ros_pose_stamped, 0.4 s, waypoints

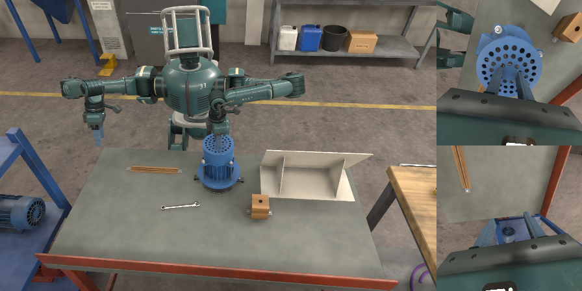R 414 -312 1088, 27 -6 -96, 93 26 25, 60. L 326 147 1018, 0 0 -100, 97 25 0, 30. Base. Camera 1199 224 1839, -72 -6 -69, -7 100 -1
right_pose: {position: {x: 0.4137, y: -0.3119, z: 1.0880}, orientation: {x: 0.607, y: 0.782, z: 0.060, w: 0.126}}
right_gripper: {position: 0.0599}
left_pose: {position: {x: 0.3260, y: 0.1468, z: 1.0179}, orientation: {x: 0.612, y: 0.791, z: 0.002, w: 0.002}}
left_gripper: {position: 0.0304}
base: {forward: 0.0000, left: 0.0000, turn_left: 0.000}

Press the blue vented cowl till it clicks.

right_pose: {position: {x: 0.4153, y: -0.3112, z: 1.0880}, orientation: {x: 0.607, y: 0.783, z: 0.059, w: 0.124}}
right_gripper: {position: 0.1100}
left_pose: {position: {x: 0.3404, y: 0.1737, z: 1.0570}, orientation: {x: 0.612, y: 0.791, z: 0.000, w: 0.002}}
left_gripper: {position: 0.0705}
base: {forward: -0.0001, left: 0.0001, turn_left: 0.000}
